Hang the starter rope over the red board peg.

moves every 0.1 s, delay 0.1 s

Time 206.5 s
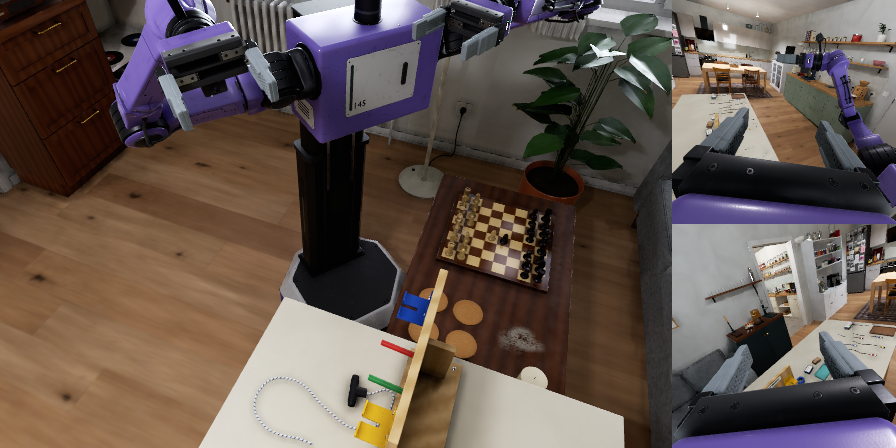C547 R470572364545508411411510456094e401632443 L541585434425507434434504575094e639601529

hold
R501507499502503497500
R502519497505507492500
R503533494509511486500
R503542493511514482500
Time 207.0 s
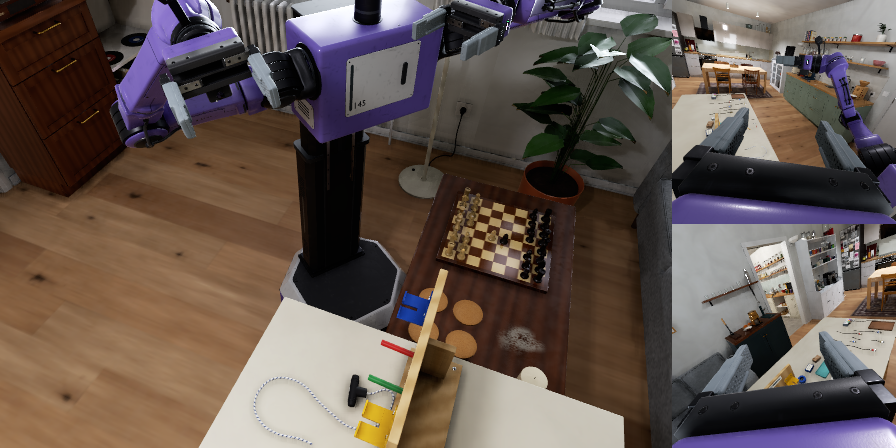C547 R470577363540509409409519462094e401634444 L541585434425507434434504575094e639601529

R503547492513516480500
R504549492513516479500
R504550492514516478500
R505550493514516478500
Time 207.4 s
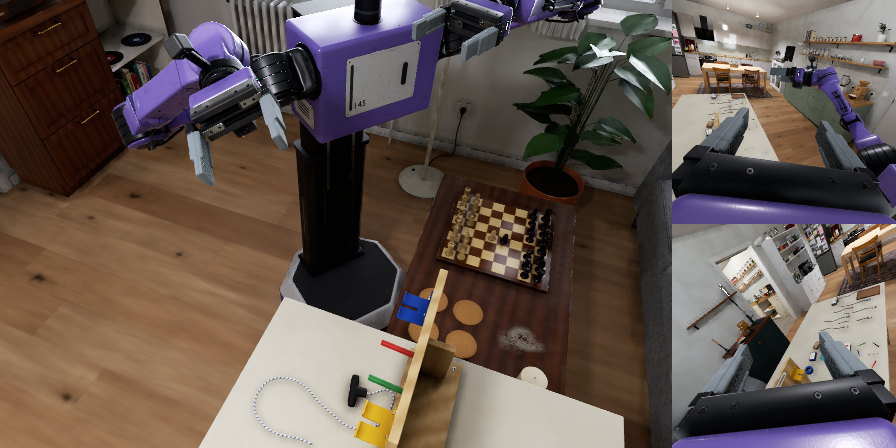C547 R471594360525516405412546484094e400636446 L541585434425507434434504575094e639601529

R505550493514517479500
R505550494514517479500
R505551493514517479500
R505551494514517479500
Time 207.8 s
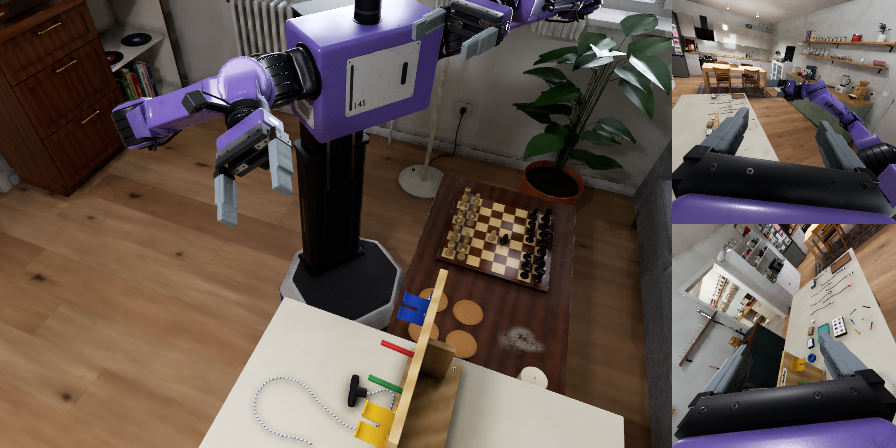C547 R473609358513526404424565507094e400635445 L541585434425507434434504575094e639601529

R505551493514517479500
R506551494514517479500
R506551494513517479500
R506551494513516479500
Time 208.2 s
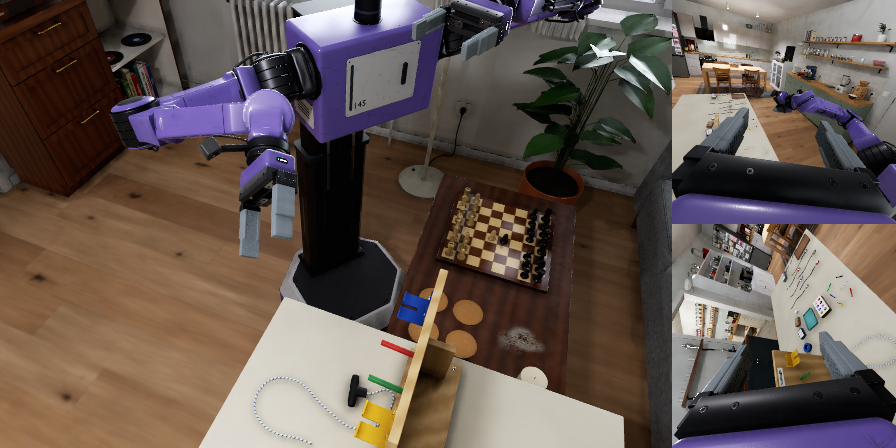C547 R475629355501541409450579535094e403632441 L541585434425507434434504575094e639601529

R507551494514516479500
R507550494514516479500
R507550494514517479500
R508550494514517479500
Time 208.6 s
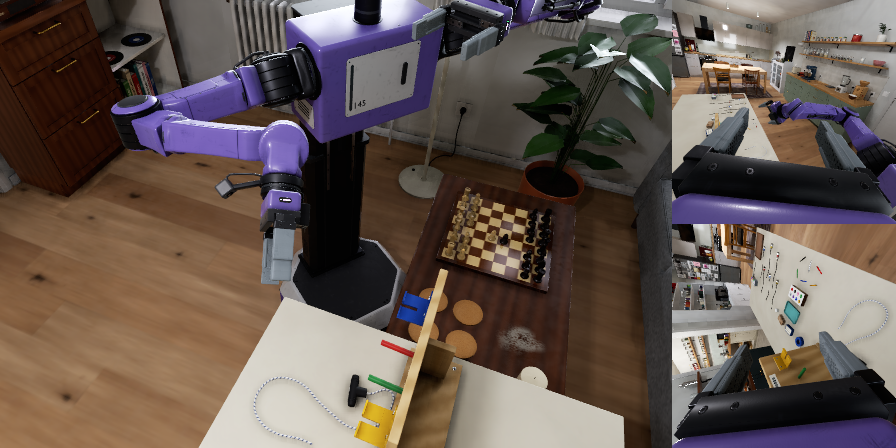C547 R477647353496556417480581556094e405629436 L541585434425507434434504575094e639601529

R508550494514517478500
R509550494514516478488
R509550494513516479500
R509549494513516479484
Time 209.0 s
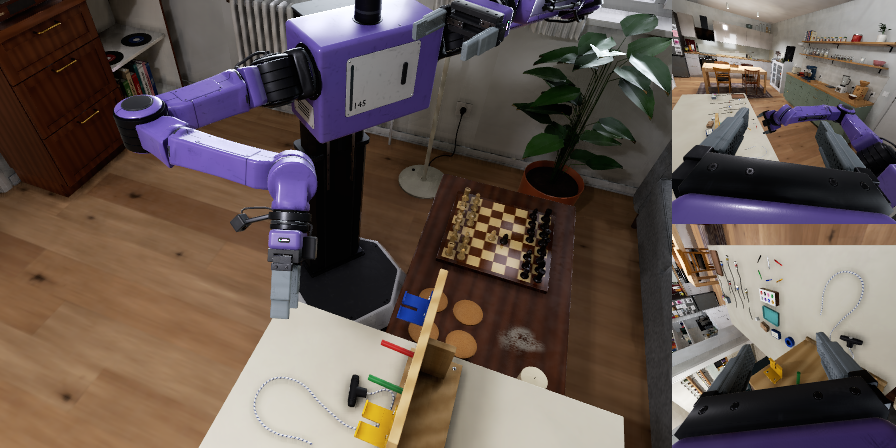C547 R480665350497570429513571569082e409626431 L541585434425507434434504575094e639601529

R510549494513516479500
R510548494513516479489
R511549493514516479500
R511548493514516479488
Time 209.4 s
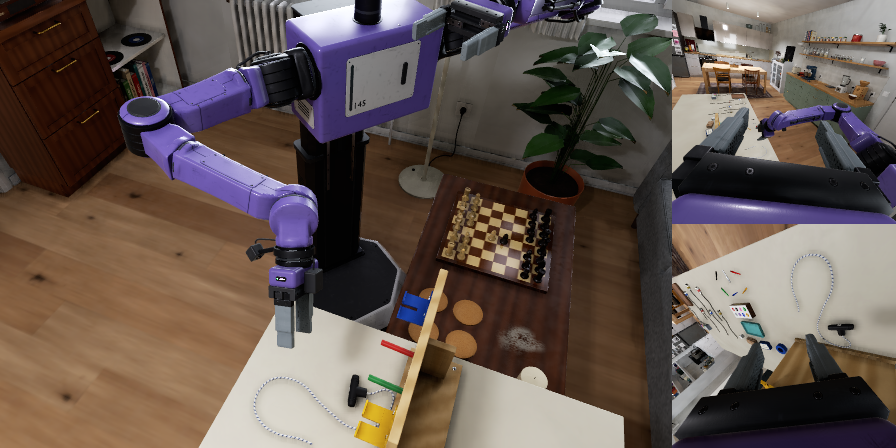C547 R484682348503581441543552574059e413625427 L541585434425507434434504575094e639601529

R512548492513516478500
R512547492513516478489
R512546492513516478500e514506487
R512544492513515479500e514510487
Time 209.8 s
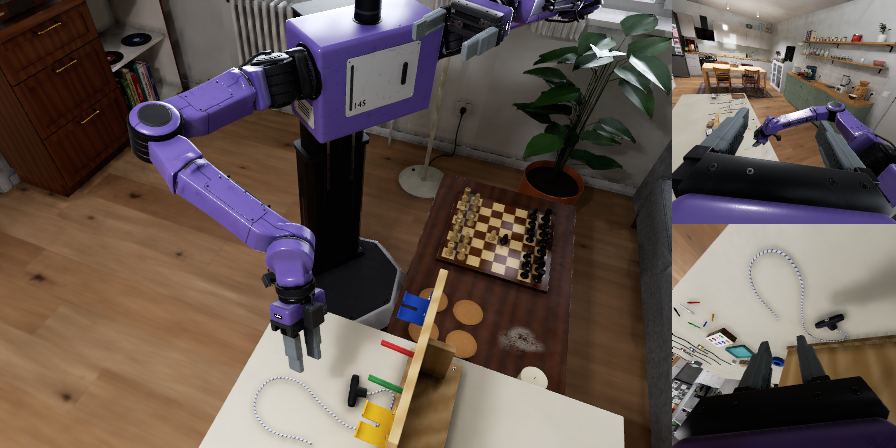C547 R488697346513587452565529570036e417625423 L541585434425507434434504575094e639601529

R511540492511514481500e514509489
R510534492509512484500e514507489
R507523494506508488500e509505493
R504512497
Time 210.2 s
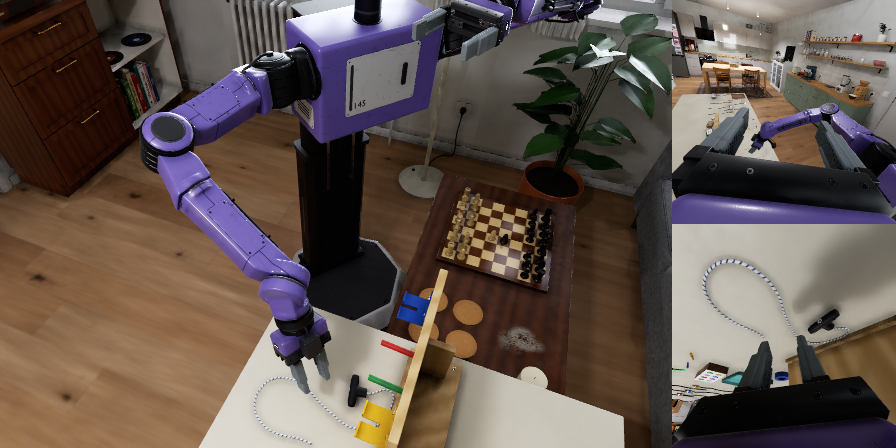C547 R492712342525589461581503559036e424628418 L541586434425507434434504575094e639601529

R501503500501501497500
hold
R500499500
R500500500500500500486
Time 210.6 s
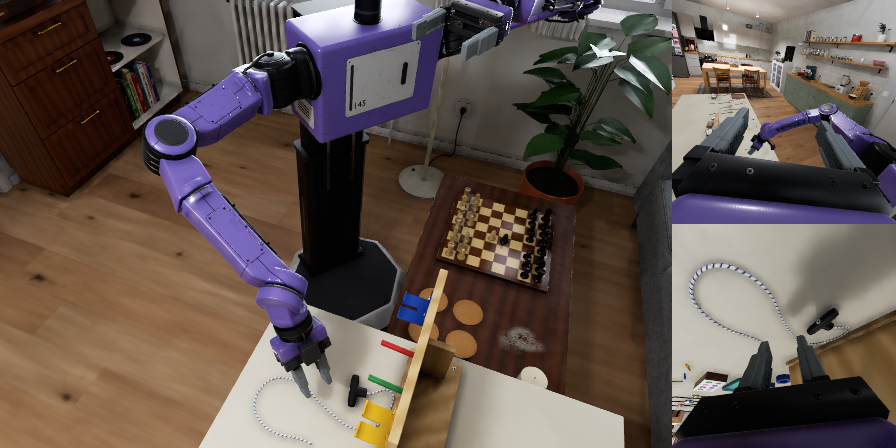C547 R492713342527588462582500558036e424628418 L541585434425507434434504575094e639601529

R503506497
R506515494
R509523491500499500500
R509527490
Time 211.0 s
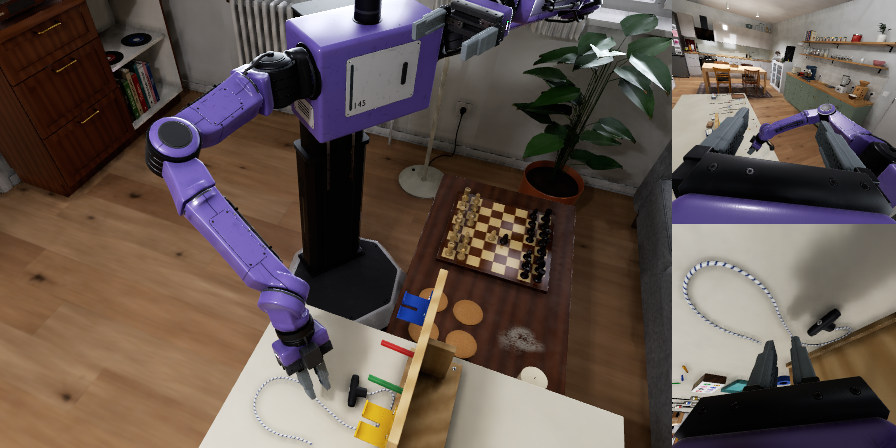C547 R493717341527588462581500558022e427629415 L541585434425507434434504575094e639601529

R508526490
R507523492
R506518494
R505514495
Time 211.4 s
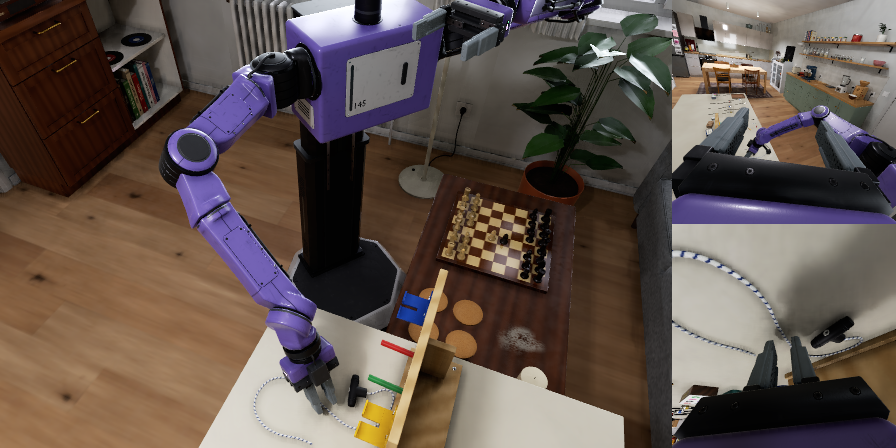C547 R496725338528588462581500559022e434632412 L541586434425507434434504575094e639601529

R503509496
hold
hold
R500501500500500500478
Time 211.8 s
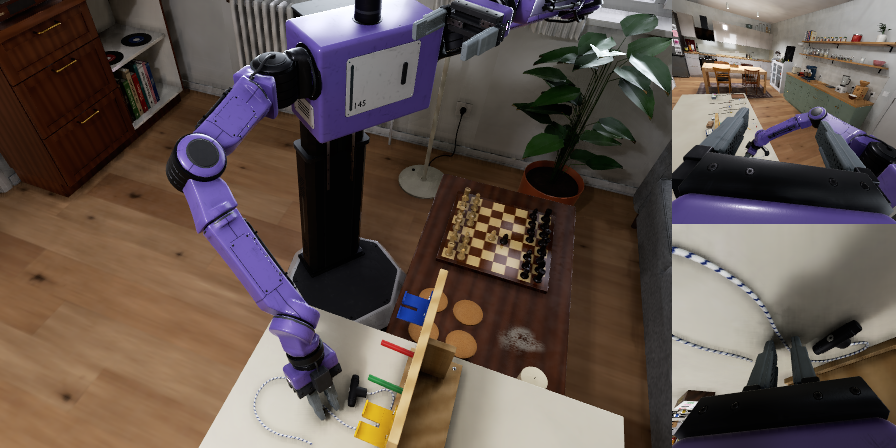C547 R497727337527588462581500558022e436633411 L541585434425507434434504575094e639601529

hold
hold
hold
hold
hold
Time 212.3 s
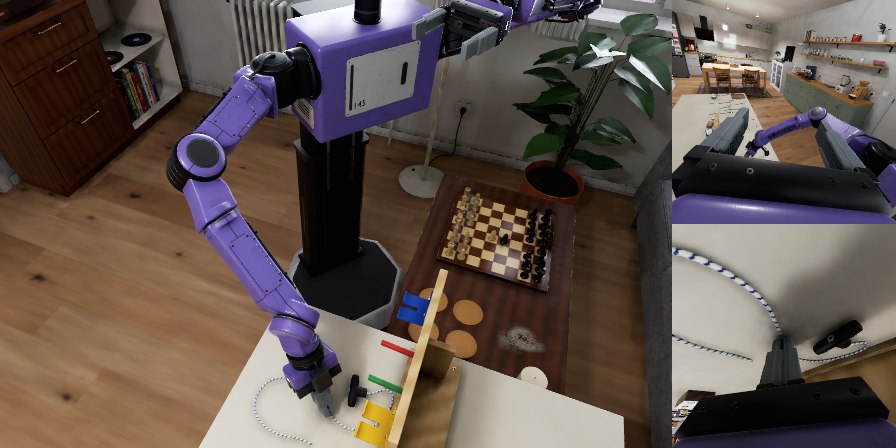C547 R497727336527588462581500558002e436633411 L541585434425507434434504575094e639601529

R501491501498494502500
R502480501496487503500e489495505
R502466501493480505500e482493508
R503459502492476506500
R503455504491473507500
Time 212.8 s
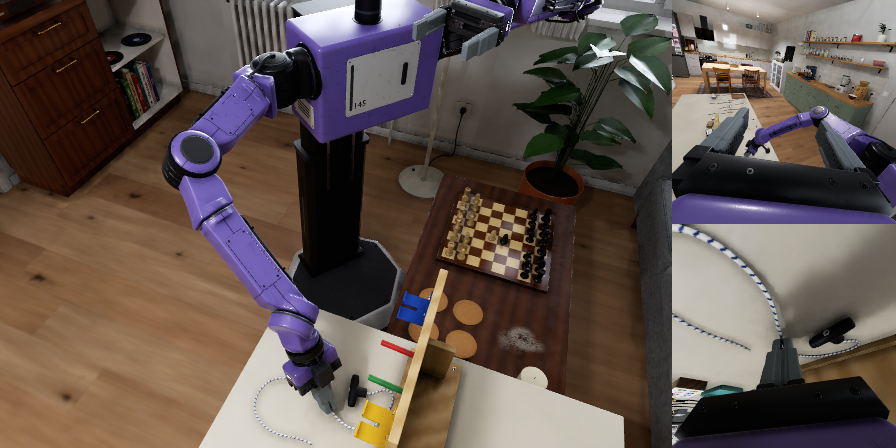C547 R498720337530587462571507570002e431631413 L541586434425507434434503575094e639602529

R504454506491472507500
R505454507490472507500
R506455509490472507500
R507455511490472507500
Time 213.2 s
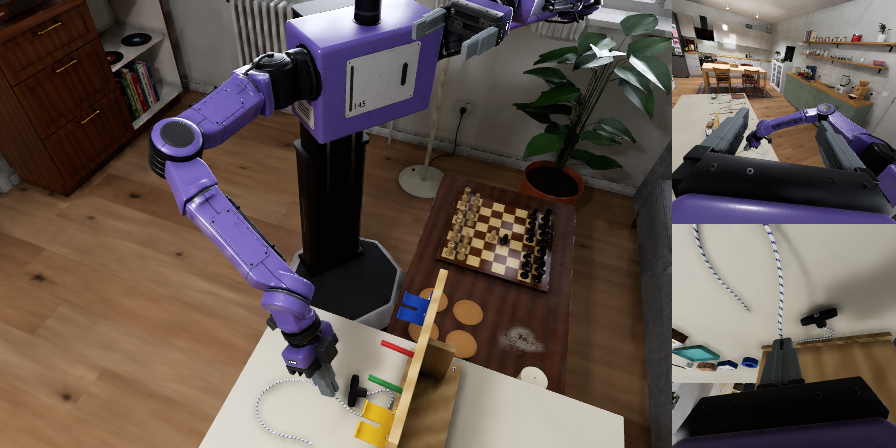C547 R499704339535586462543521588002e425627417 L541585434425507434434504575094e639602529

R508455513491472507500
R509456515491472507500
R509458517491472507500
R511460520490472507500
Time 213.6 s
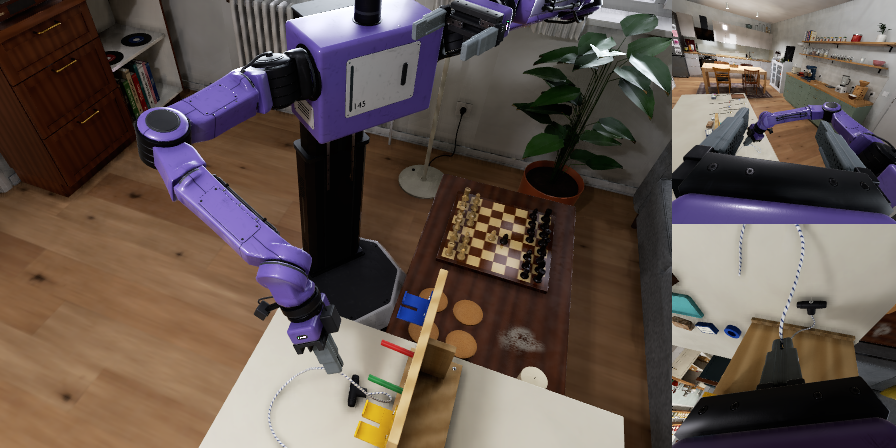C547 R501691343539585465514533594002e421625420 L541585434425507434434504575094e639602529

R512461523491472507500
R513463526491472507500
R513464527491471507500
R514465529490471507500
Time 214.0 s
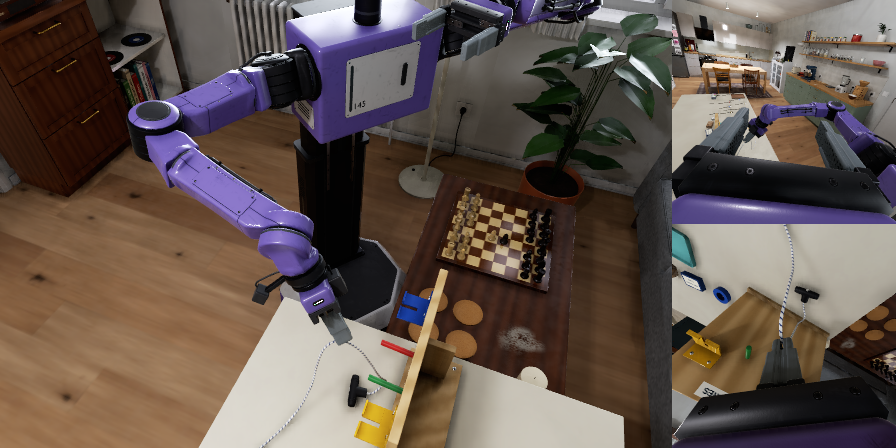C547 R505675352544584469475544586002e417623423 L541585434425507434434504575094e639602529

R514466529490472507500
R515471526491472507500
R515479520491472507500e503497497
R511498505491472507500e509499492
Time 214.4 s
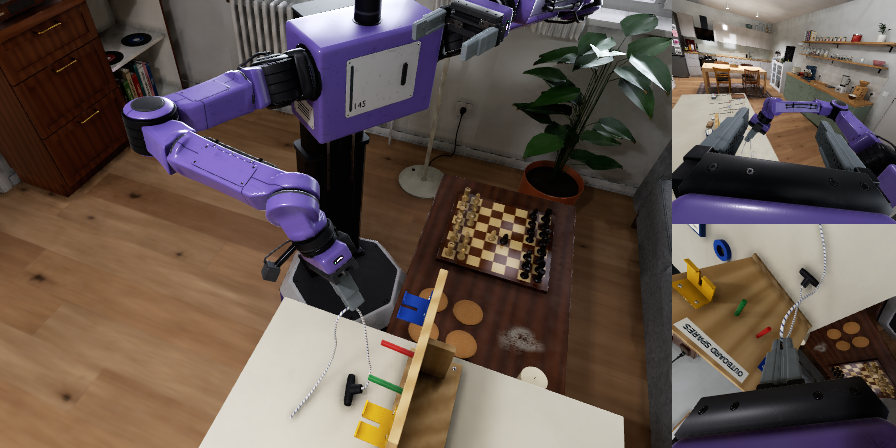C547 R509665360546585474448550569002e416622424 L541585434425507434434504575094e639602529

R505517491491474507500e511502490
R500528482492477506500e510504491
R499526482493481505500
R499517488496488503500
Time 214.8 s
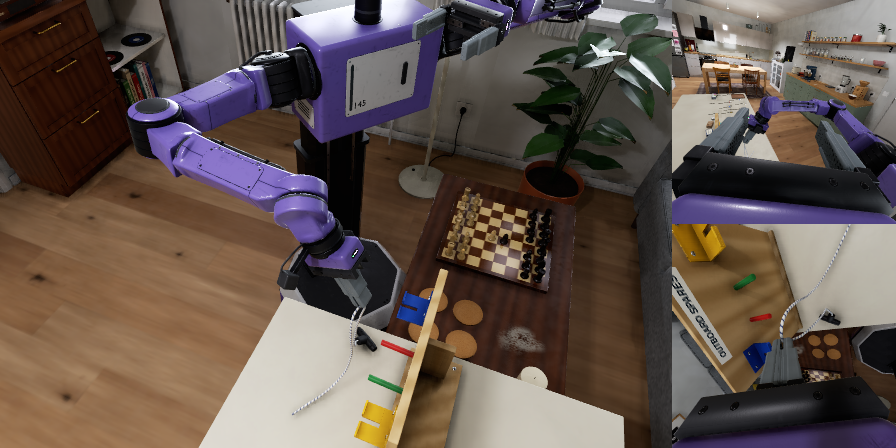C547 R512669359546586480423550540002e420622421 L541586434425507434434503575094e639601529

hold
R500501499499499500500
hold
hold
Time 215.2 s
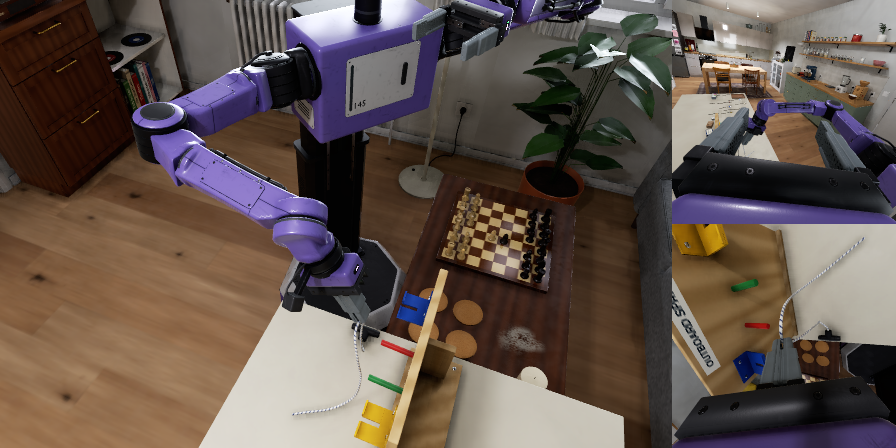C547 R512672357546587481420550533002e421622420 L541585434425507434434504575094e639601529

hold
hold
hold
hold
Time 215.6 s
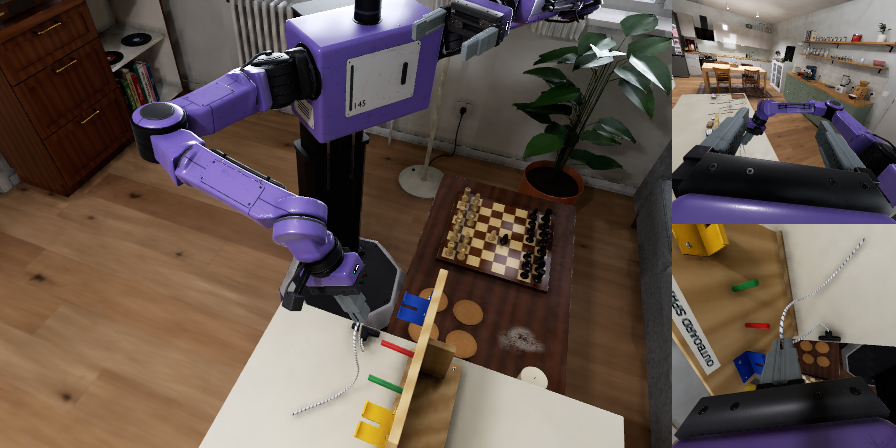C547 R512672357546587481420550533002e421622420 L541586434425507434434504575094e639601529

hold
hold
hold
hold
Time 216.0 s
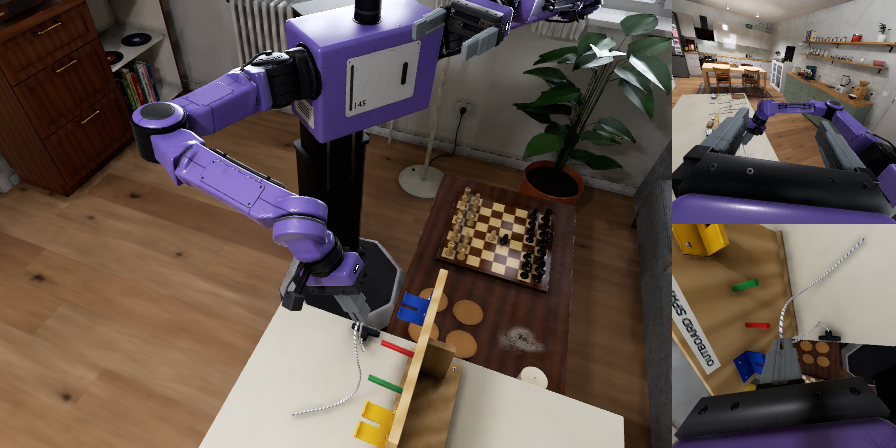C547 R512672357546587481420550533002e421622420 L541585434425507434434504575094e639601529

hold
hold
hold
hold
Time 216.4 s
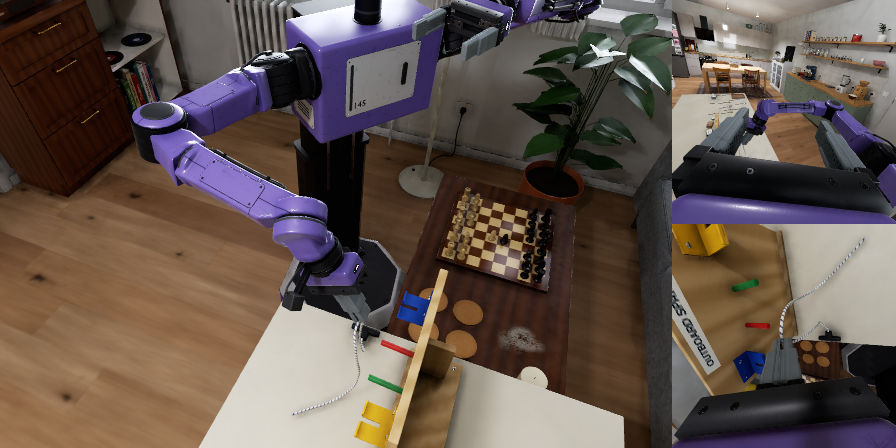C547 R512672357546587481420550533002e421622420 L541585434425507434434504575094e639601529

R508501497
R516503493
R525505490
R529505488
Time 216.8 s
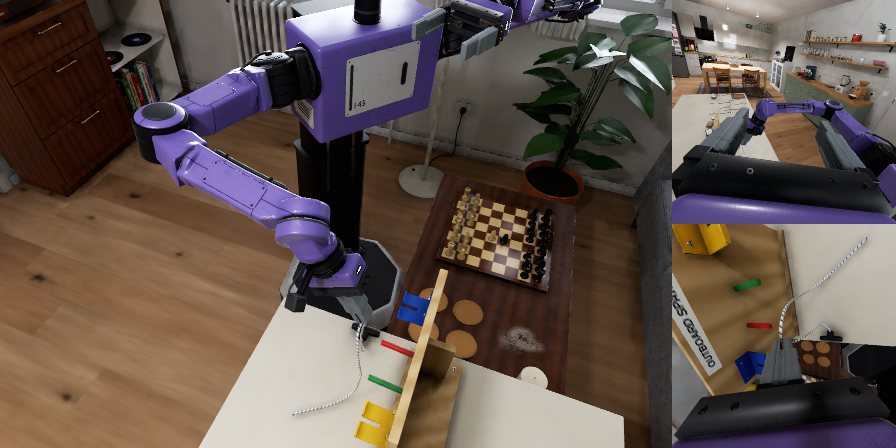C547 R515672355546587481420550533002e425622417 L540585434425507434434504575094e639601529

R529505489
R526504490
R522504491
R518504492
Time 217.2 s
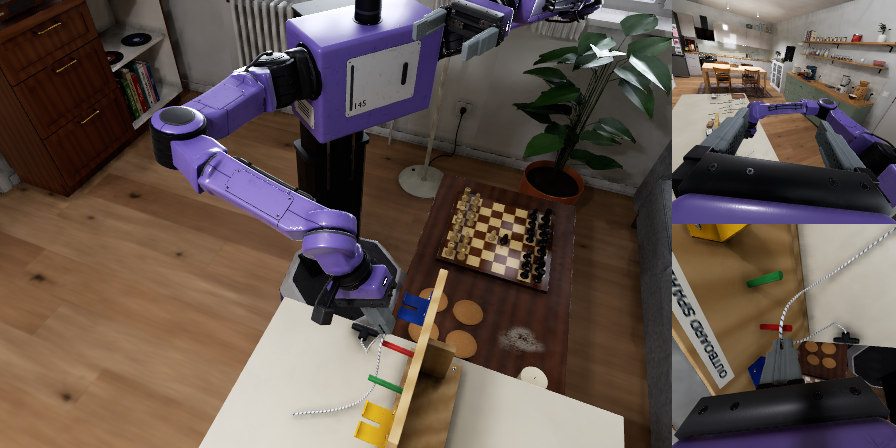C547 R525674352546587482420550533002e434620412 L541586434425507434434503575094e639601529

R513506495
R508508497
hold
R501503499
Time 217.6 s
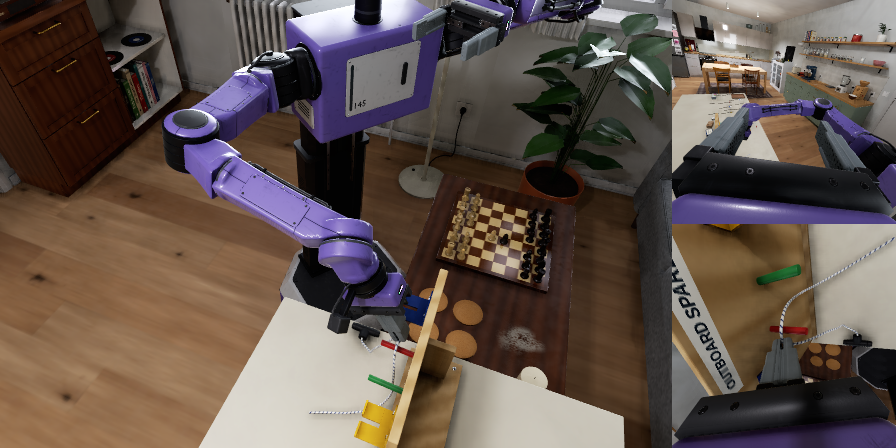C547 R529676350546587481420550533002e438620411 L541586434425507434434504575094e639601529

hold
hold
hold
R500500501500500500513
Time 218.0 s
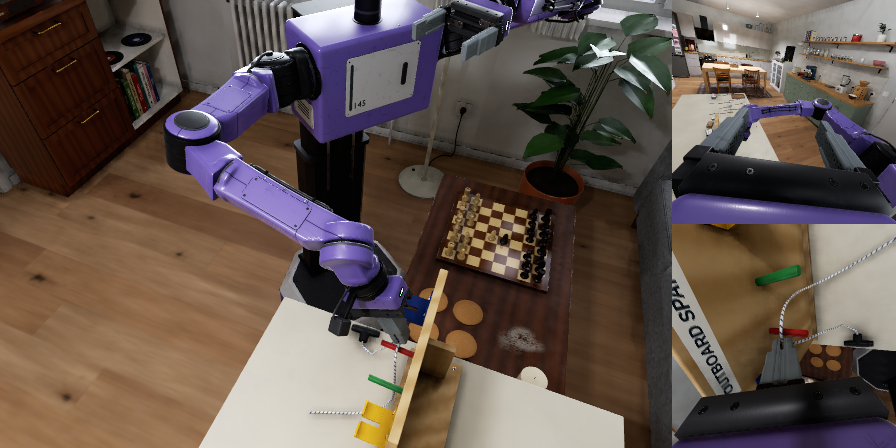C547 R529677350546587481420550533002e438621411 L541585434425507434434504575094e639601529

hold
hold
R500499500
hold
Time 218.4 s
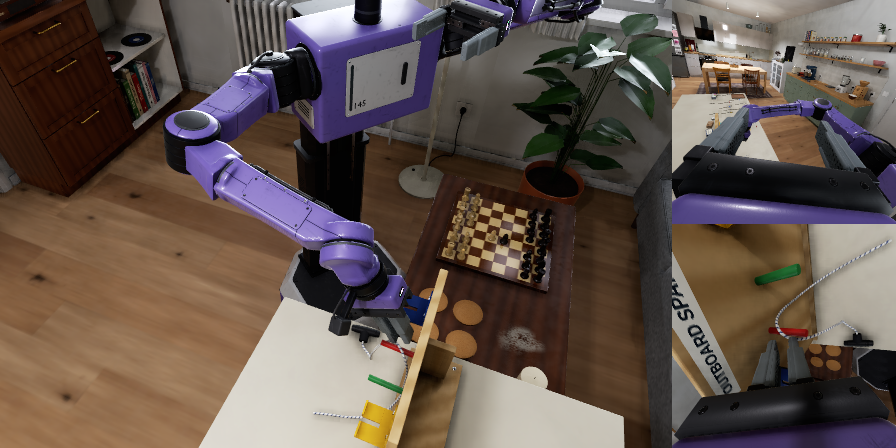C547 R529677350546587481420550533015e437621411 L541585434425507434434504575094e639601529

R497494501
R494488503
R488480505
R482475507
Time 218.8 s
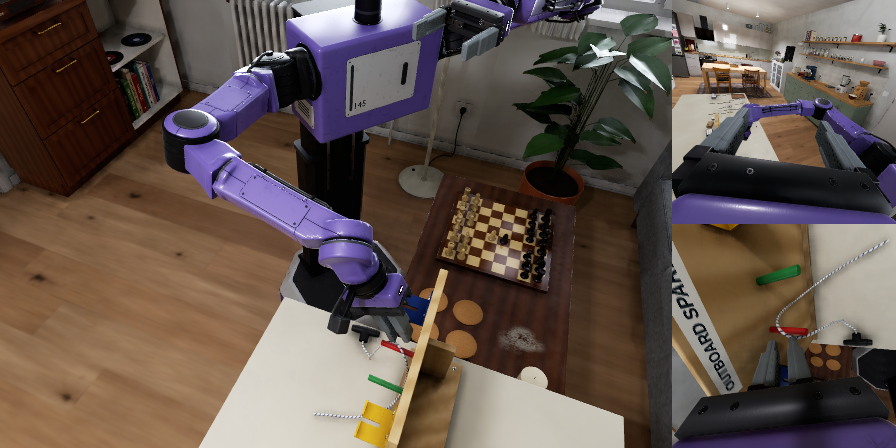C547 R528674350546586481420550533015e436620412 L541586434425507434434503575094e639601529

R474471510e475500513
R468470513500500500525e471501516
R463471516
R461474516501500500540
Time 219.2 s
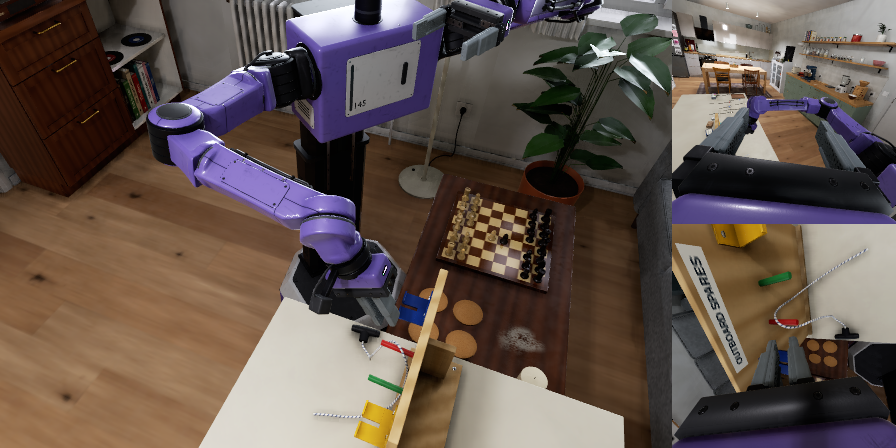C547 R519665354547586480420551533040e426619417 L541585434425507434434504575094e639601529

R464478515
R469482513
R480489509
hold
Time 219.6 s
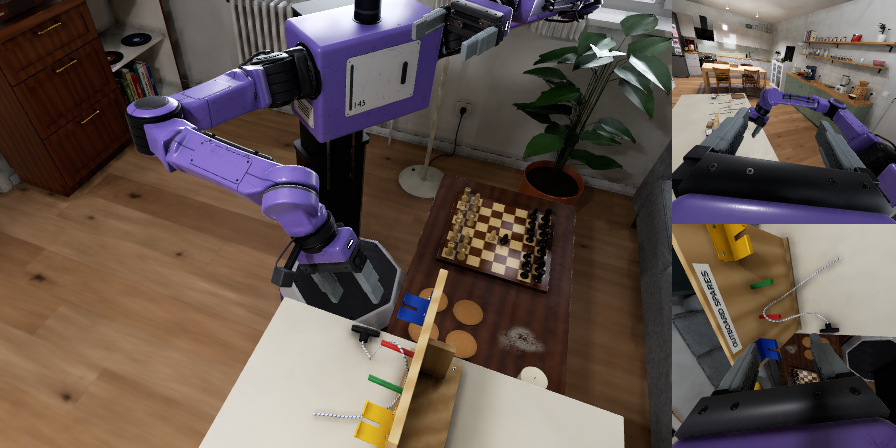C547 R507657359547586481420551533070e417620423 L541585434425507434434504575094e639601529

R498499501500499501500
hold
hold
hold
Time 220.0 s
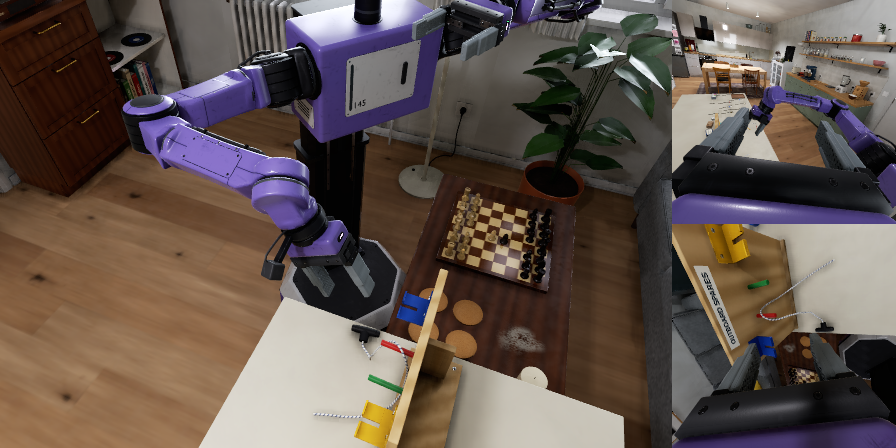C547 R506656359546587481420550532070e417620423 L541586434425507434434503575094e639601529

hold
hold
hold
hold
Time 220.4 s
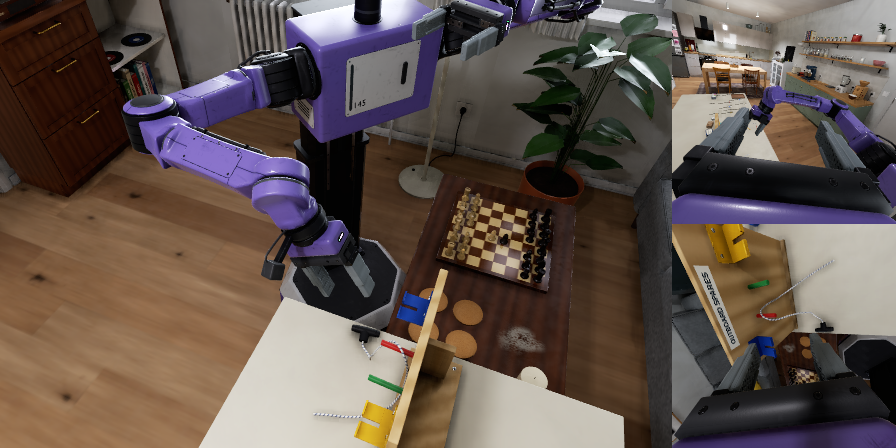C547 R506656359546587481420550532070e417620423 L541585434425507434434504575094e639601529

hold
hold
hold
hold
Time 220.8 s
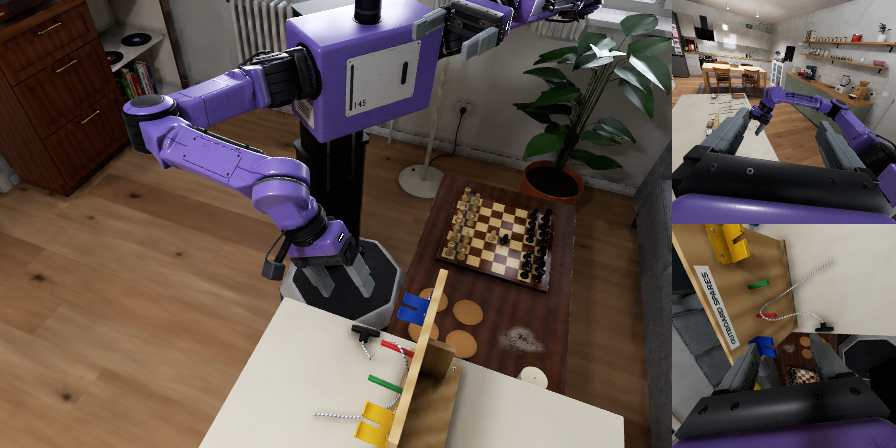C547 R506656359546587481420550532070e417620423 L541585434425507434434504575094e639601529

done
